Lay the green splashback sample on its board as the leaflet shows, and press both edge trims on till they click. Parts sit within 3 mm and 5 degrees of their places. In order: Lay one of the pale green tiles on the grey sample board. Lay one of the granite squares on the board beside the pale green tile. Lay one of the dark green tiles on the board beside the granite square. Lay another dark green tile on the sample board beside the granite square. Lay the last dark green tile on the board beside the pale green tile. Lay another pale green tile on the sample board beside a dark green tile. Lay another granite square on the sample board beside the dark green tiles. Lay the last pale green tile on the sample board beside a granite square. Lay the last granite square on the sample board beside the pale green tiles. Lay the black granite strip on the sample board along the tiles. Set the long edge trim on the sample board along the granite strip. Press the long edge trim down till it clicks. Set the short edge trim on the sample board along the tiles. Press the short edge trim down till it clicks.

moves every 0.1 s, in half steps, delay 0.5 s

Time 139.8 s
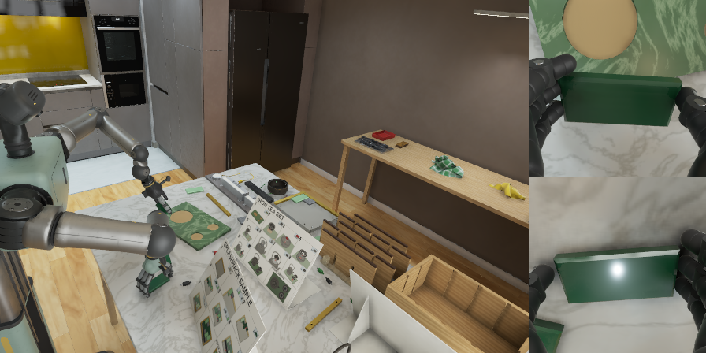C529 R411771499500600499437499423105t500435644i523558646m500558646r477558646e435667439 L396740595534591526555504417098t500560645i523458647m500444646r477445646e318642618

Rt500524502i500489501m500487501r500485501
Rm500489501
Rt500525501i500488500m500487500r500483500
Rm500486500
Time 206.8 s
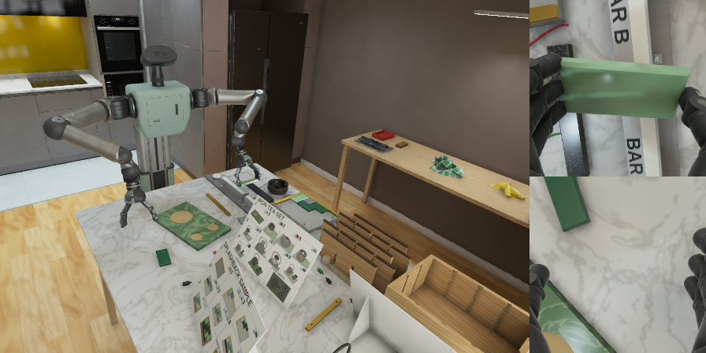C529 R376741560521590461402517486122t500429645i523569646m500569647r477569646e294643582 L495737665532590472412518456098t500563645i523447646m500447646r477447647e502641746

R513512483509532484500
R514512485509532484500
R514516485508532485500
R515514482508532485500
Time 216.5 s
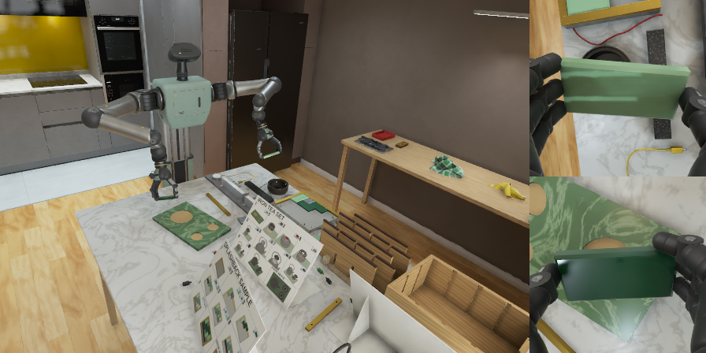C529 R392738610519591462405527517098t500442645i523537646m500557646r477557646e311644626 L524709700536587468413520456098t500563645i523447646m500447646r477447647e525630790

B473565500
B474563500
B474561500
B475559500
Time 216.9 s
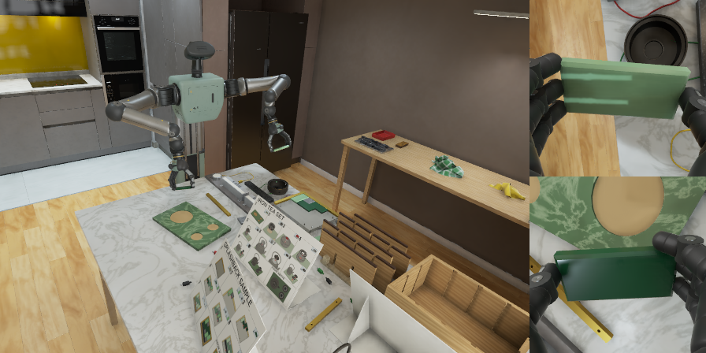C529 R410737640518591462405526517098t500442645i523537646m500557646r477557646e327644653 L542709730536587467412520456098t500563645i523447646m500447646r477447647e541630817

B478555500
B479552500
B481546500
L495498497499500498500 B482542500
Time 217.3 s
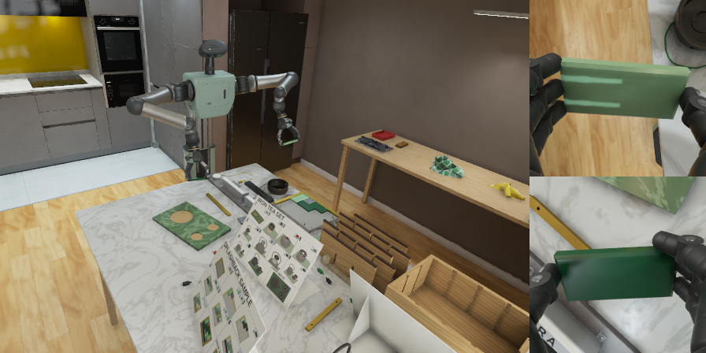C529 R425737667518591462405526517098t500442645i523537646m500557646r477557646e342644679 L558709757536587467412520456098t500563645i523447646m500447646r477447647e556630843

B485537500
B487531500
B490524500
B492519500
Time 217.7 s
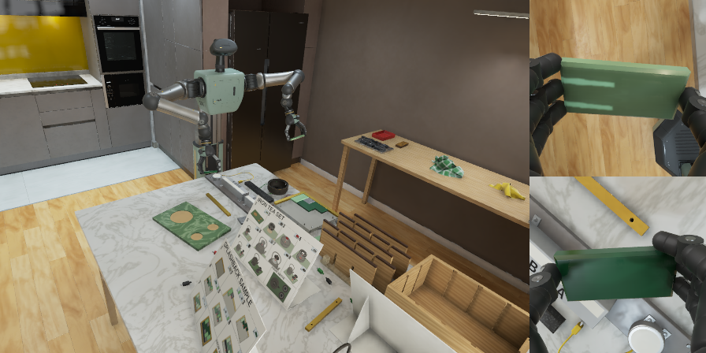C529 R439737689518591462405526517098t500442645i523537646m500557646r477557646e355644702 L571709779536587467412519456098t500563645i523447646m500447646r477447647e569630866

B495513500
hold
B500503498
B500505492
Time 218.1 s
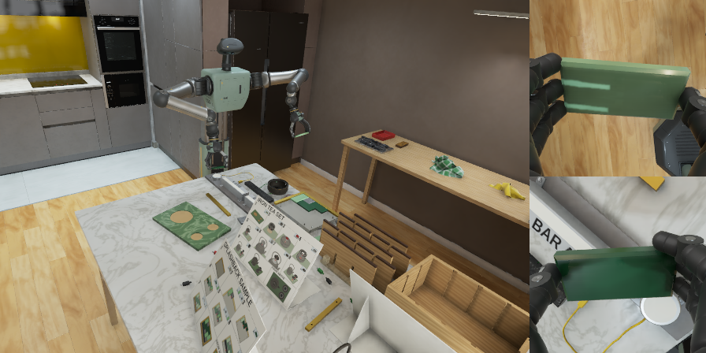C529 R447737704518591462405526517098t500442645i523537646m500557646r477557646e364644718 L579709794536587467413520456098t500563645i523447646m500447646r477447647e578630882

Rt500520500r500485501 B500510485
B500515479
B500520473
B501525466
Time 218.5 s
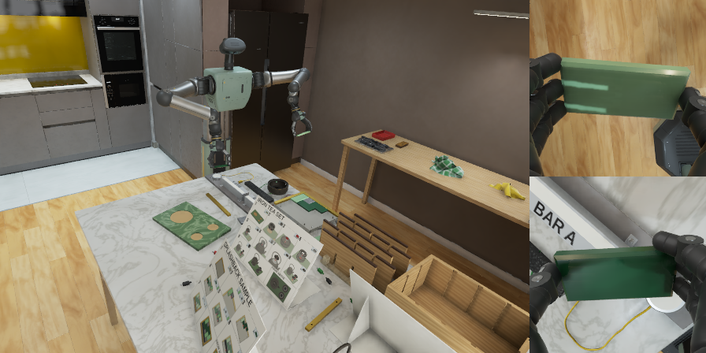C529 R449737708518591462405526517098t500442645i523537646m500557646r477557646e368644723 L582709798536587467413520456098t500563645i523447646m500447646r477447647e582630887

B501530460
B501534453
B502537447
B503540443
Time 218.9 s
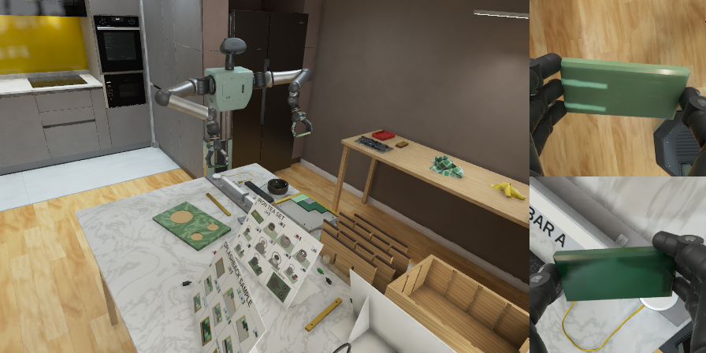C529 R445738710517591461406527522098t500441645i523537646m500556646r477556647e366644729 L582709793535587465410520460098t500563645i523447646m500447646r477447647e586630884

Ri500501500m500480500r500486501 B503545438
Ri500498500r500487501 B503548433
B503551429
B503553427
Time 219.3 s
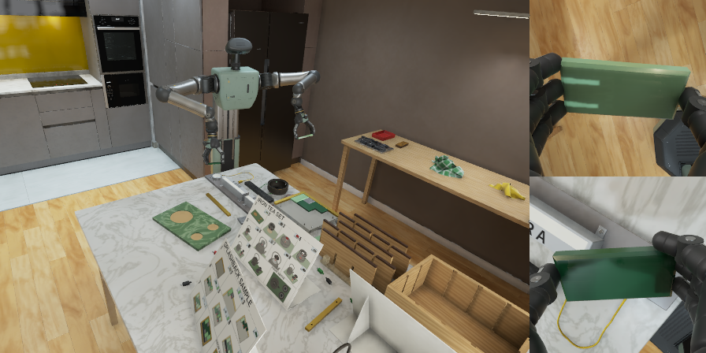C529 R438737718511591459410526534098t500441645i523537646m500556646r477556647e362644746 L585709782530587461406520472098t500563645i523447646m500447646r477447647e599630873

B504555424
B504556421
B504558418
B505559417
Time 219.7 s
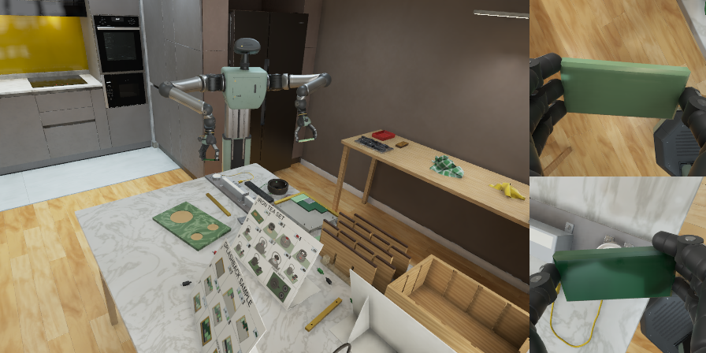C529 R429737731503591458418527551098t500441645i523536646m500556646r477556647e359644772 L585709766522587456402520491098t500563645i523447646m500447646r477447647e617630852

B505560417
B505561416
B504561416
R501498502501500502500 B504559417
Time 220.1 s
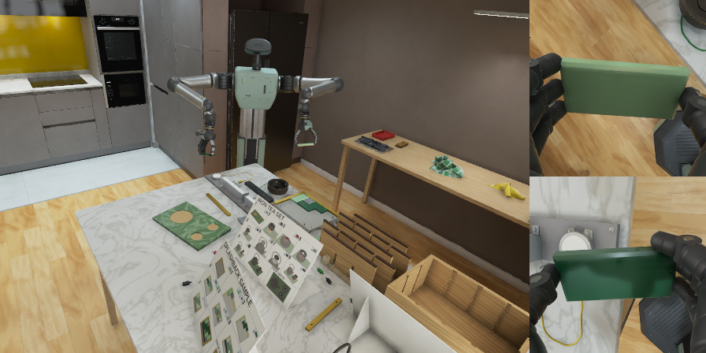C529 R422737749493591458432526569098t500441645i523535646m500556646r477556647e364644805 L582709746511587452403520514098t500563645i523447646m500447646r477447647e633630824

R501498502 B504558418
R499498503 B505557420
B504555423
B504552427
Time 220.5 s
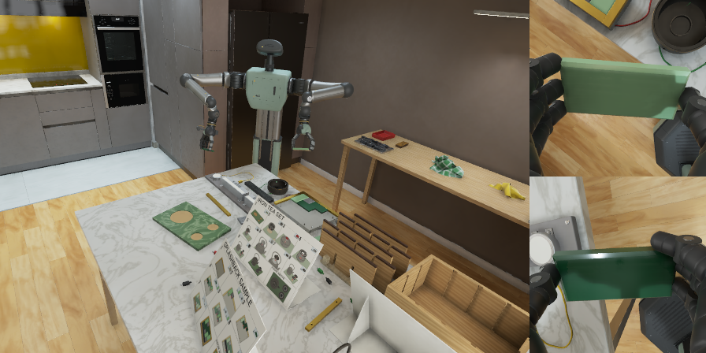C529 R419737770483591461452527584098t500441645i523535646m500556646r477556647e377644838 L573709727498587451410520538098t500563645i523447646m500447646r477447647e642630789

B503550430
B503548434
B502545438
B502540443
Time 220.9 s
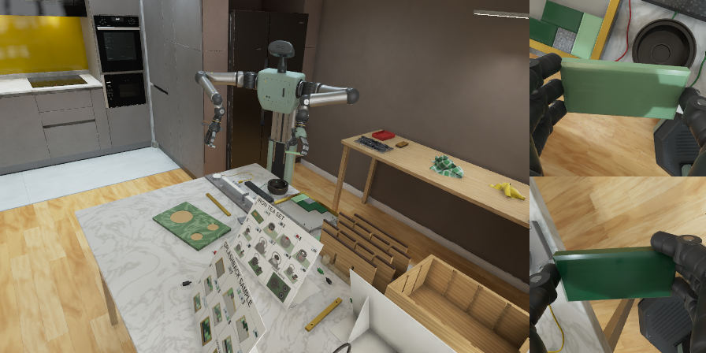C529 R422737790473591467474526593098t500441645i523535646m500556646r477556647e398644867 L560709710486587453422520559098t500563645i523447646m500447646r477447647e642630753

B502537448
B502533454
B501529460
B501524466
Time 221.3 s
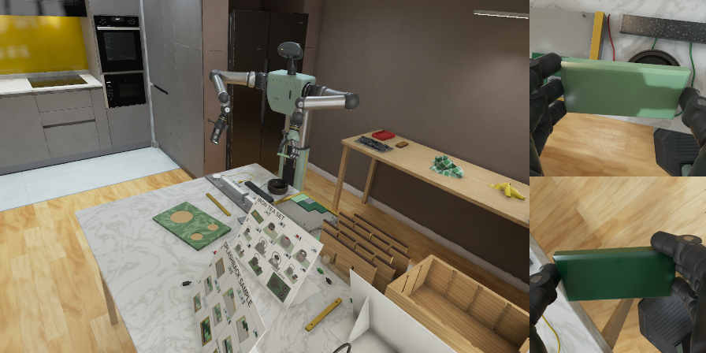C529 R428737807467591474494526596098t500441645i523535646m500556646r477556647e421644887 L546709699477587457436520574098t500563645i523447646m500447646r477447647e635630723

B500520472
B500515479
B500510486
B500506492
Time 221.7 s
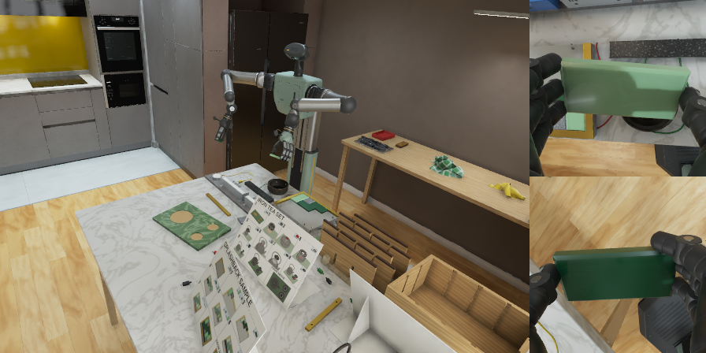C529 R434737817463591479509526596098t500441645i523535646m500556646r477556647e441644898 L535709693470587461448520583098t500563645i523447646m500447646r477447647e625630702

B500504498
B499506500
B498513500
B498522500
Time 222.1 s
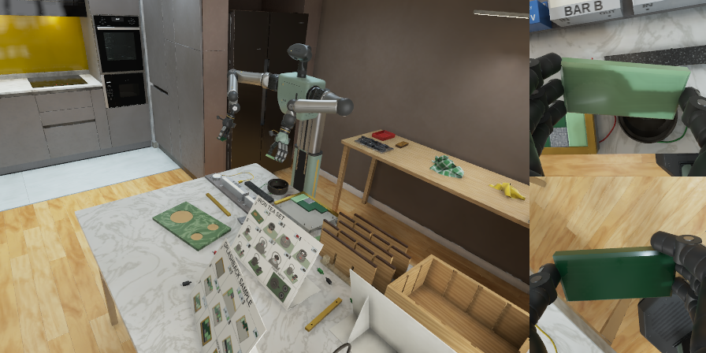C529 R438737822462591482516526595098t500441645i523535646m500556646r477556647e452644903 L529709691467587463455520587098t500563645i523447646m500447646r477447647e619630692

B497530500
B496536500
B495543499
B494548499
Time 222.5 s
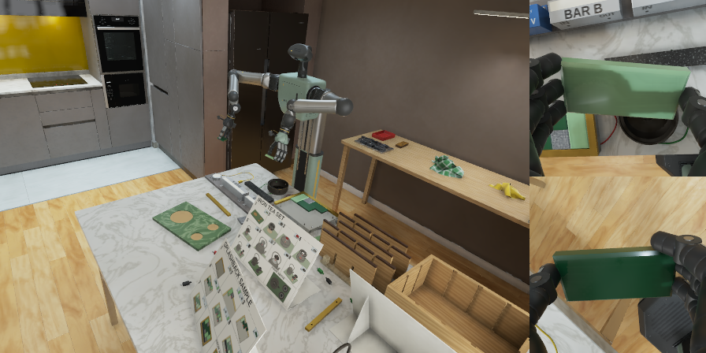C529 R439738822462591482517526595098t500441645i523535646m500556646r477556647e455644903 L529709690467587463456520587098t500563645i523447646m500447646r477447647e619630689

B494553499
B493557499
B493562499
B492564500
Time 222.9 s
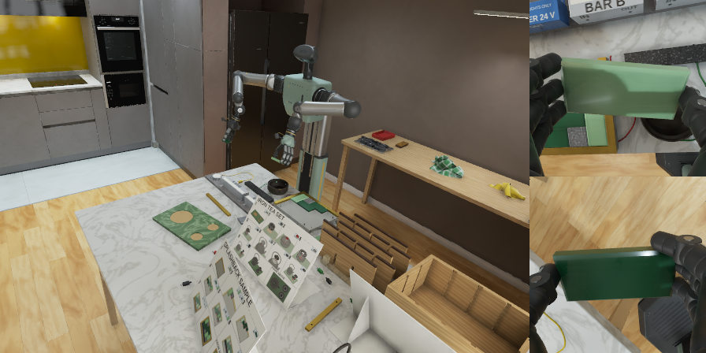C529 R449737812462591482517526595098t500441645i523535646m500556646r477556647e463644894 L539709679467587463456520587098t500563645i523447646m500447646r477447647e627630681

B492567500
B492568499
B492570499
B492569499
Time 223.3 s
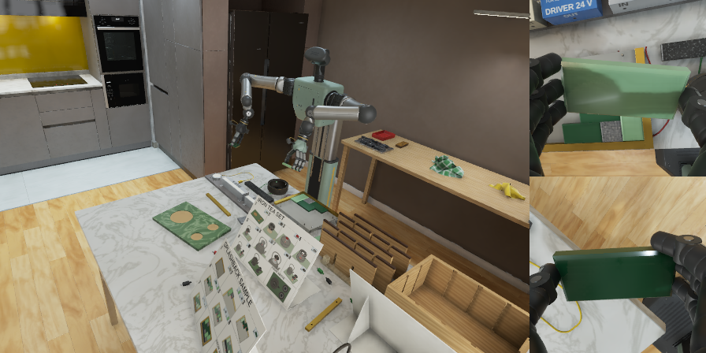C529 R465738796462591482518526595098t500441645i523535646m500556646r477556647e479644878 L555709663467587463456520588098t500563645i523447646m500447646r477447647e643630664

B492569499
B493565499
B493563499
B493561499
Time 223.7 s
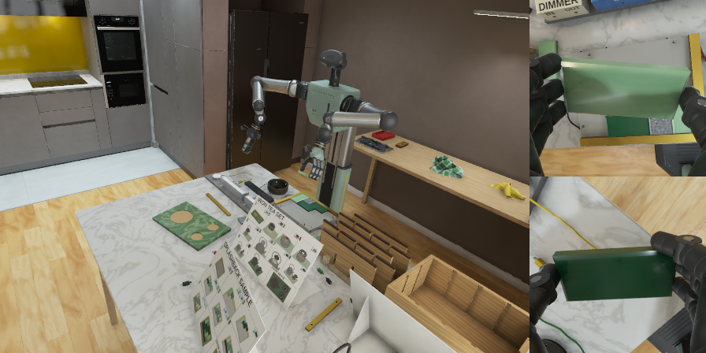C529 R486737774462591482518526595098t500441645i523535646m500556646r477556647e500644857 L575709641467587464456520588098t500563645i523447646m500447646r477447647e663630642

B493556499
B494552500
Ri500501500r500486501 L501496504 B495546500
B495540499
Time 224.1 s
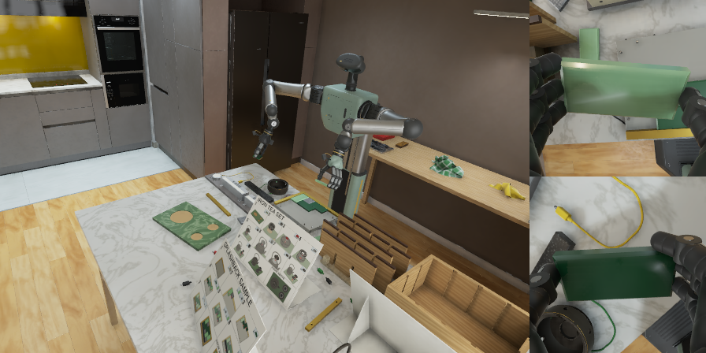C529 R507737752461591483518526595098t500441645i523535646m500556646r477556647e521644836 L596709619467587464457520588098t500563645i523447646m500447646r477447647e683630621

B496533499
B497527500
B498519500
B499512500
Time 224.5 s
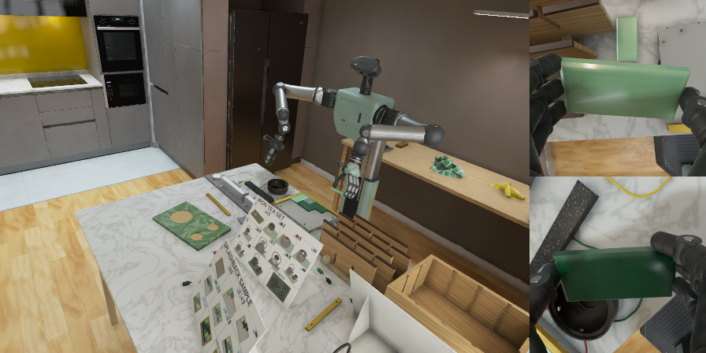C529 R524737735461591483518526595098t500441645i523535646m500556646r477556647e538644817 L612709601467587464457520588098t500563645i523447646m500447646r477447647e700630602

Lt500477501
hold
hold
hold
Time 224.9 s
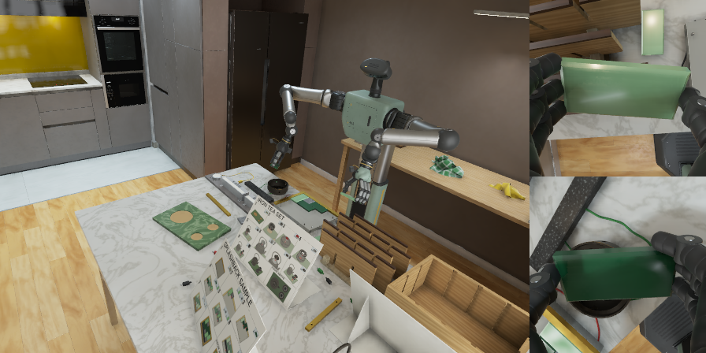C529 R533737725461591483518526595098t500441645i523536646m500556646r477556647e549644807 L621709591467587464457520588098t500563645i523447646m500447646r477447647e710630591

hold
hold
hold
hold
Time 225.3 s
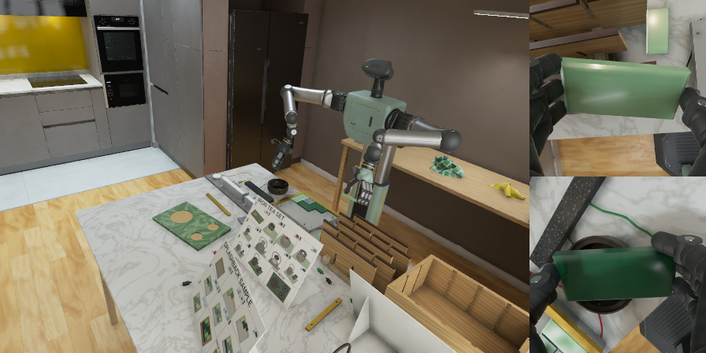C529 R534737724462591483518526595098t500441645i523536646m500556646r477556647e551644804 L622709590467587464457520588098t500563645i523447646m500447646r477447647e712630588

hold
R507496477501492502500
R512492447501482502500
R515490421501474504500
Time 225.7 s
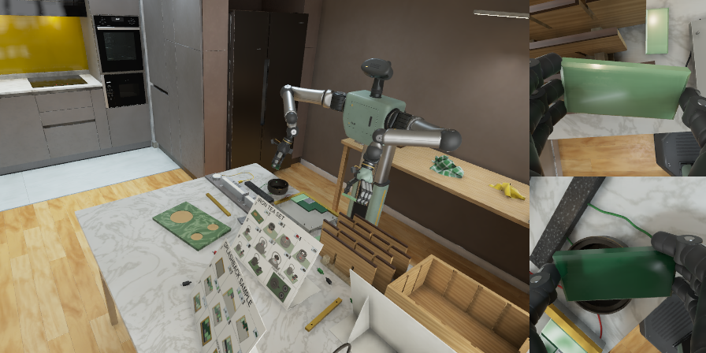C529 R534737724462591483518526595098t500441645i523536646m500556646r477556647e551644804 L622709590467587464457520588098t500563645i523447646m500447646r477447647e712630589

R519488405501470504500
R520488398501468504500
R522490397499466504500e482494415
R523496399500466506500e488496415 Le497500499
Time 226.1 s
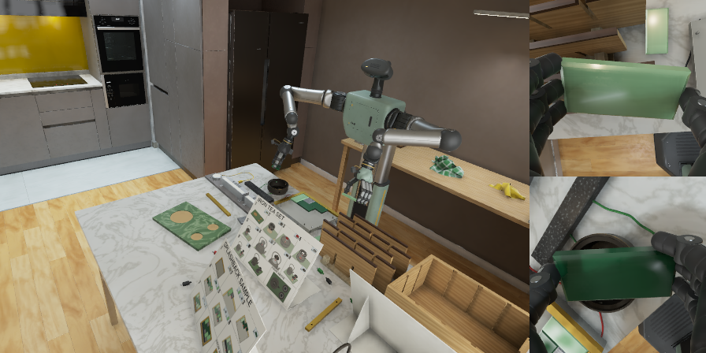C529 R535737720462590481514526596098t500441645i523536646m500556646r477556647e550644802 L622709590467587464457520588098t500563645i523447646m500447646r477447647e712630589

R519498401500468506500i500499500e491500417
R520504398500468506500
R520514403502466506500
R519514401500468506500
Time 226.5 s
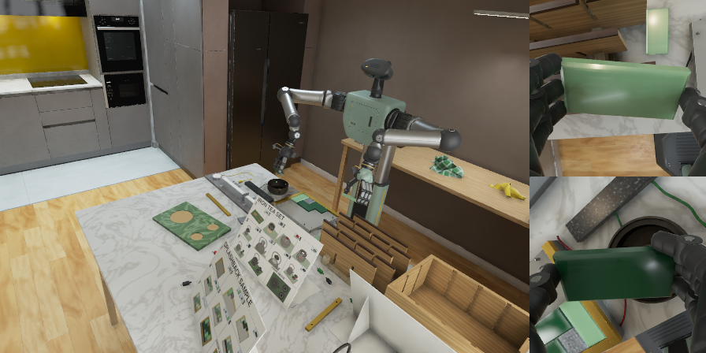C529 R539735698465590474491524597098t500441645i523536646m500556646r477556647e545644786 L622709590467587464457520588098t500563645i523447646m500447646r477447647e712630589

R520518403500468506500
R520522409505470503500
R520528415510472499500
R518528435515480493500
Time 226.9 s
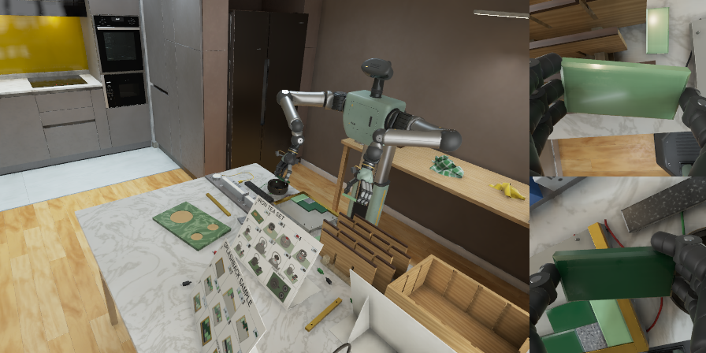C529 R543736675468589466466522591098t500441645i523536646m500556646r477556647e543644767 L623709590467587464457520588098t500563645i523447646m500447646r477447647e712630588

R518528458520486489500
R514524478523492488500
R513522494523498488500
R510522499523500488500
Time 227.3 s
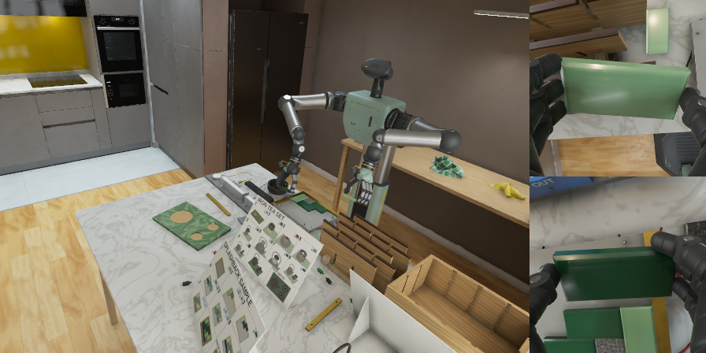C529 R547741654474589463445518581098t500441645i523535646m500556646r477556647e545647749 L622709590467587464457520588098t500563645i523447646m500447646r477447647e712630589

R510522499525500487500
R509520497523498486500
R509520497521498487500
R508516499518500492500
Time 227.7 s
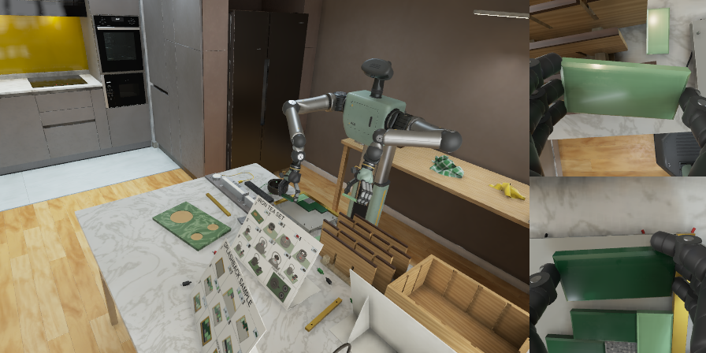C529 R550748645485596475438510578098t500441645i523535646m500556646r477556647e551649732 L623709590467587464457520588098t500563645i523447646m500447646r477447647e712630588

R506508500513500494500
R503502503
R501498504502500499500
hold
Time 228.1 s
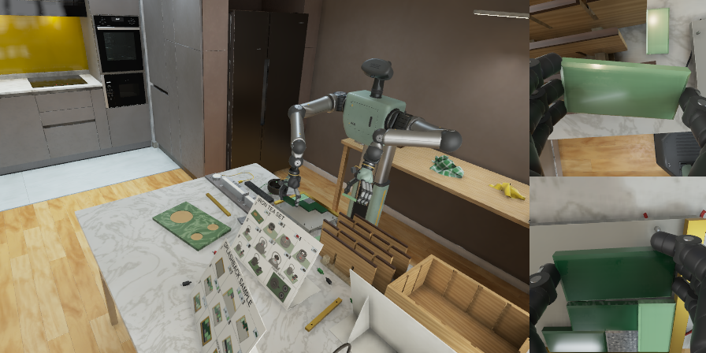C529 R553753644496600493438503579098t500441645i523535646m500556646r477556647e559652719 L623709590467587464457520588098t500563645i523447646m500447646r477447647e712630589

hold
R501498504
hold
R502498506
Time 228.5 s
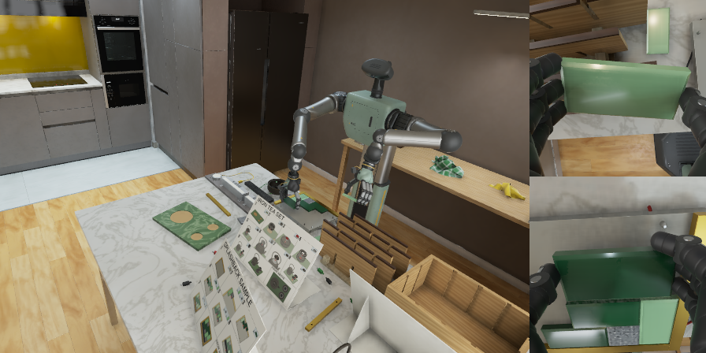C529 R554755643500600500438500579098t500441645i523535646m500556646r477556647e566654711 L623709590467587464457520588098t500563645i523447646m500447646r477447647e712630589

hold
hold
hold
R521506518497500503500
R540516531496500506500
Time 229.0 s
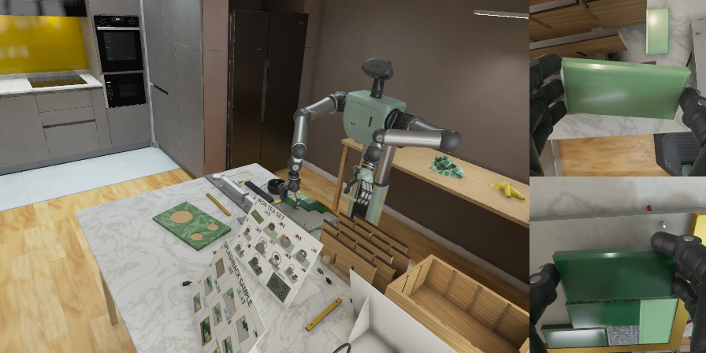C529 R554755643500600501438499579098t500441645i523535646m500556646r477556647e567654710 L623709590467587464457520588098t500563645i523447646m500447646r477447647e712630589

R540524531496500506500
R532528525
R520530516498500501500
R511526507
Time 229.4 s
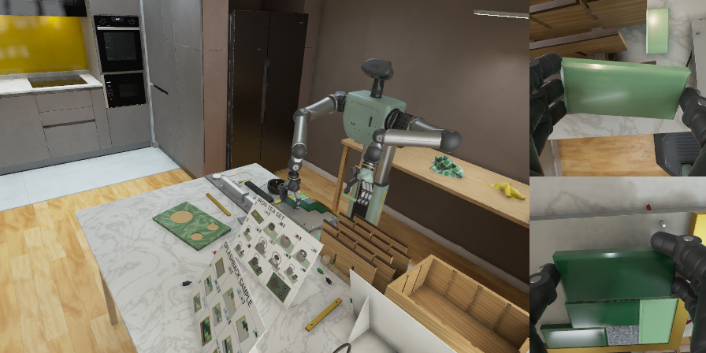C529 R554756644500600501438499579098t500441645i523535646m500556646r477556647e566654710 L623709590467587464457520588098t500563645i523447646m500447646r477447647e712630588

R506518506
R507510508
hold
hold
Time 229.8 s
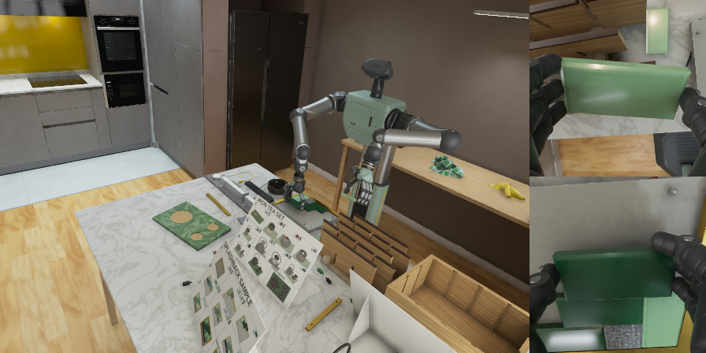C529 R561761649496600498438499579098t500441645i523535646m500556646r477556647e562657716 L623709590467587464457520588098t500563645i523447646m500447646r477447647e712630588

hold
hold
R501498504
hold
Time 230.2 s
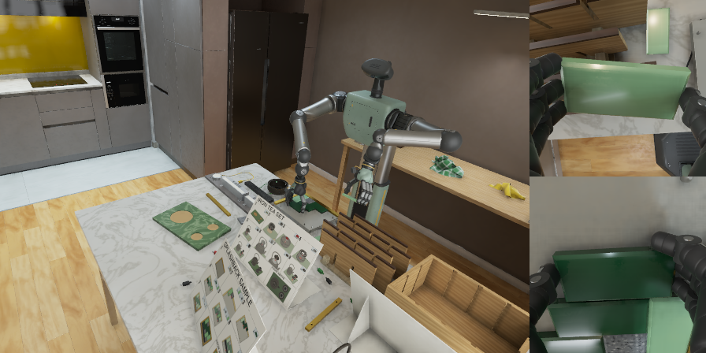C529 R563765650496600498439499579098t500441645i523535646m500556646r477556647e562659717 L623709590467587464457520588098t500563645i523447646m500447646r477447647e712630588

hold
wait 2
R501498504
hold
hold
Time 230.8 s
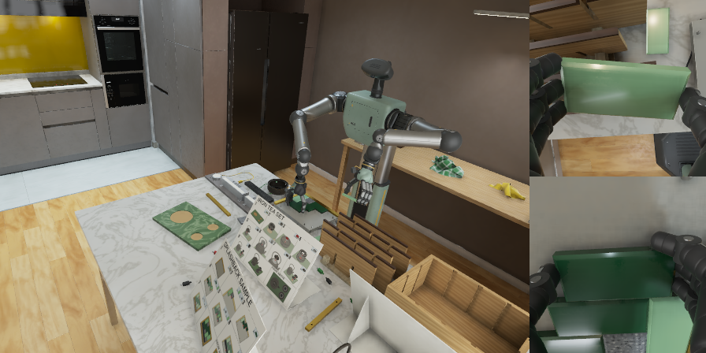C529 R563765650496600498438499579098t500441645i523535646m500556646r477556647e562659717 L623709590467587464457520588098t500563645i523447646m500447646r477447647e712630588

Rt500515501m500486501r500490502
Rt500504501m500496501r500497501
Rt500499500i500501500m500501500r500501500
hold
Ri500502500m500501500r500501500
Rt500499500i500502500r500501500
Rt500497500i500505500m500503500r500503500
Rt500495500i500512500m500506500r500507500
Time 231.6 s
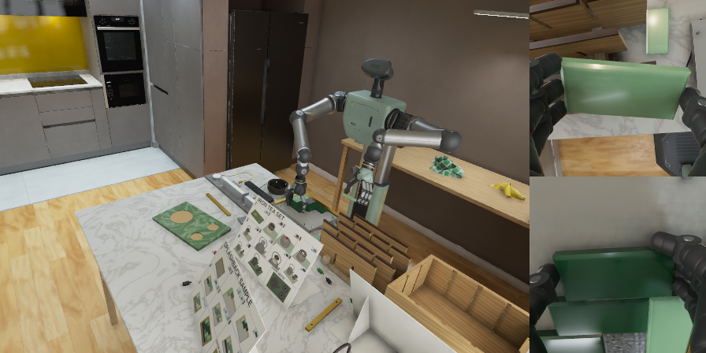C529 R563765650496600498438499579100t500440644i523535646m500557646r477557647e562659717 L623709590467587464457520588098t500563645i523447646m500447646r477447647e712630588

Rt500494500i500521500m500508500r500510500
Rt500495500i500527498m500508500r500510499
Rt500498501i500527497r500505500
Rt500501501i500514499m500501501r500501500
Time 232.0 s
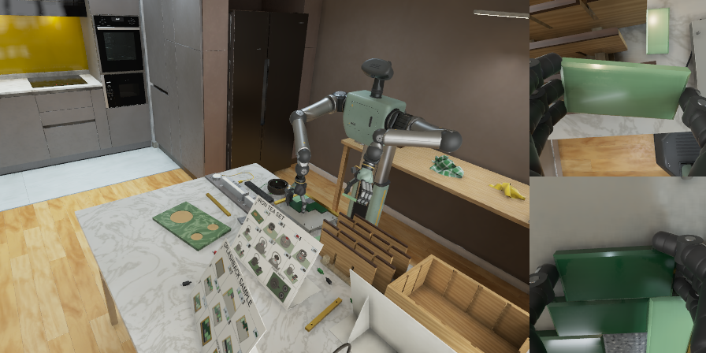C529 R563765650496600498438499579103t500438644i523537646m500559646r477558647e562659717 L623709590467587464457520588098t500563645i523447646m500447646r477447647e712630588

Ri500501501m500498500r500498500
Rt500501500i500494502m500497500r500497500
Rm500497500r500497500
R501500504r500498500
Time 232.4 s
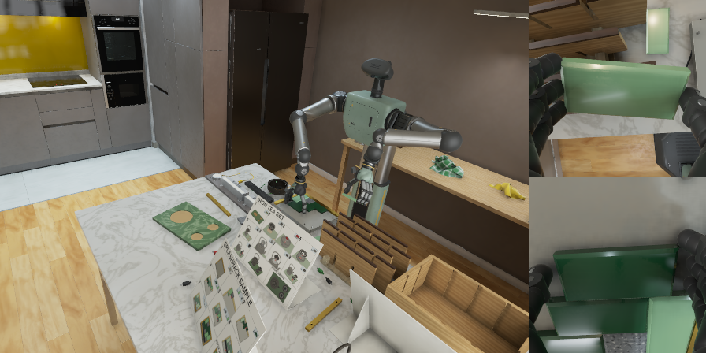C529 R563765650496600498438499579118t500432644i523561646m500568646r477569646e562659717 L623709590467587464457520588098t500563645i523447646m500447646r477447647e712630589

R502500506501500502500r500498500
R504494505507502508500
R503488503515504512500
R501488504514504510500
